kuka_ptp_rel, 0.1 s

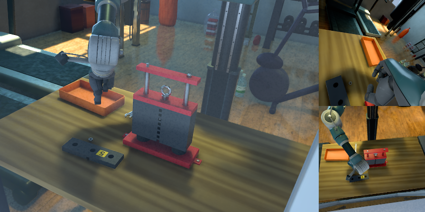R joints 71 27 -95 56 -102 105 -8, 555 -242 960, 1 0 -100, -77 -64 -1, 11, tips 17 28 106, 17 66 107, 7 44 74, -10 40 66, -21 39 59. Torso joints 877. Base. Camera 1184 241 1395, -80 -35 -49, -44 90 7

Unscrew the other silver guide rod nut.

PTP_REL {A1 4.08, A2 0.73, A3 -2.88, A4 0.80, A5 9.29, A6 0.40, A7 8.76}
GRIP(11.8)
